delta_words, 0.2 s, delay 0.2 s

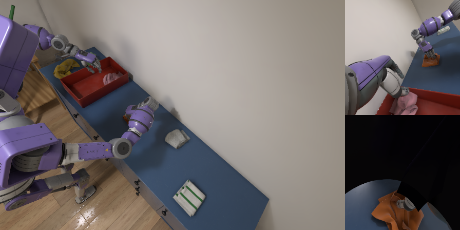R -105 962 559, -3 100 0, -97 -3 22, 9, tips 15 30 124, 15 64 125, 6 44 75, -10 40 66. L -341 797 779, 31 95 -3, -95 31 8, 18, tips 15 -24 124, 15 -70 126, 6 -43 75, -10 -40 66. Base. Camera 1000, 14 83 53, 99 -16 0

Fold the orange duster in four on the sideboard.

R down 5 tipaway 0 close 4t500505500i500496500m500500500r500500500 L right 0 close 1t500500500i500500500m500500499r500500500 B500500500
